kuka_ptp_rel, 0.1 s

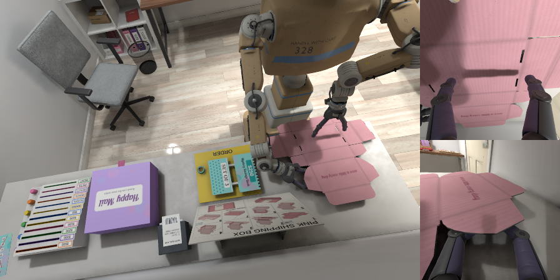R joints 60 11 -72 14 -29 47 118, 602 -117 815, 45 83 -33, 89 -45 8, 3, tips 0 -10 146, 0 10 147. L joints 98 -9 -113 97 -72 -15 107, 386 35 847, 34 1 -94, -3 100 0, 126, tips 0 74 146, 0 -74 147. Torso joints 482. Base. Camera 789 -488 1767, -45 -5 -89, 13 98 -12

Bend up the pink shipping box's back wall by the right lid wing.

R: PTP_REL {A1 -0.59, A2 1.37, A3 0.03, A4 2.52, A5 1.41, A6 0.35, A7 -2.47}
R: GRIP(2.2)
L: PTP_REL {A1 -0.91, A2 -0.94, A3 -2.12, A4 -0.99, A5 1.52, A6 -1.56, A7 0.09}
